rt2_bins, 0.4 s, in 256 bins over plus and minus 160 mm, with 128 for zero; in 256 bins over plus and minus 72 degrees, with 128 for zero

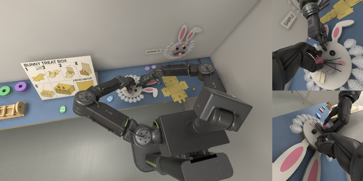R 480 79 23, 0 4 -100, 6 100 4, 0, tips 28 66 79, 25 92 102, 5 34 54, -9 31 49, -19 31 46. L 470 185 59, -2 2 -100, -63 77 3, 19, tips 12 -24 104, 20 -55 105, 5 -57 105, -8 -33 50, -18 -33 45. Base. Camera 19 296 1019, 39 -14 -91, -20 -98 7

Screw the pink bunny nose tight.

0 128 128 128 128 128 128 255 128 128 128 128 128 128 128 128 128 128 128 128 128 128 128 128 128 128 128 128 61 241 128 128 128 128 128 128 128 128 128 128 127 127 128 127 127 128 128 128
